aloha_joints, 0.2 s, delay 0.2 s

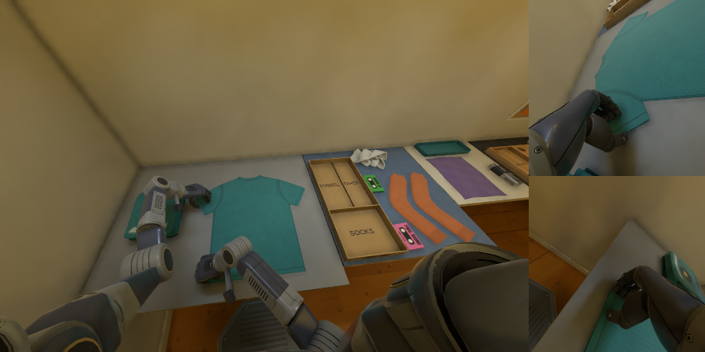R joints 75 -16 -113 82 15 -66 -58, 268 156 15, 0 -1 -100, 1 100 -1, 33, tips 15 23 124, 21 70 126, 4 71 125, -12 71 122, -27 73 109. L joints 14 42 0 36 38 -70 -84, 595 221 15, 1 -1 -100, -51 86 -1, 33, tips 15 -23 125, 21 -70 125, 4 -71 125, -12 -71 122, -27 -73 109. Torso joints 683. Base. Camera 109 -10 741, 65 -9 -76, -14 -99 0
[0.242, 0.726, 0.007, 0.635, 0.663, -1.226, -1.470, 0.34, 0.015, -0.023, 0.125, 0.021, -0.070, 0.125, 0.004, -0.071, 0.125, -0.012, -0.071, 0.122, -0.027, -0.073, 0.109, 1.313, -0.283, -1.967, 1.430, 0.266, -1.157, -1.009, 0.34, 0.015, 0.023, 0.124, 0.021, 0.070, 0.126, 0.004, 0.071, 0.125, -0.012, 0.071, 0.122, -0.027, 0.073, 0.109, 0.683, 0.000, 0.000, 0.000]

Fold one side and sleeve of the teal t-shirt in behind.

[0.246, 0.727, 0.031, 0.604, 0.706, -1.209, -1.519, 0.18, 0.015, -0.031, 0.125, 0.021, -0.063, 0.125, 0.004, -0.063, 0.125, -0.012, -0.062, 0.122, -0.027, -0.064, 0.109, 1.320, -0.284, -1.966, 1.432, 0.253, -1.175, -1.008, 0.18, 0.015, 0.029, 0.124, 0.021, 0.060, 0.126, 0.004, 0.062, 0.125, -0.012, 0.062, 0.122, -0.027, 0.064, 0.109, 0.682, 0.000, 0.000, 0.000]
